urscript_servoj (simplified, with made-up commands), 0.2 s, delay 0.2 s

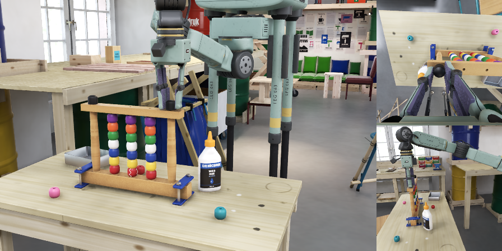R joints 23 110 -90 53 -74 102 27, 866 53 250, -1 0 -100, 8 -100 0, 24. Torso joints 611. Camera 1732 501 414, -88 -41 -23, -42 91 0
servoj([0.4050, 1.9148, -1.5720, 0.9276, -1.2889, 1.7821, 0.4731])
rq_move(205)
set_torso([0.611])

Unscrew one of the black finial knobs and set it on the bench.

servoj([0.4011, 1.8867, -1.5179, 0.9200, -1.3420, 1.8005, -0.5084])
rq_move(255)
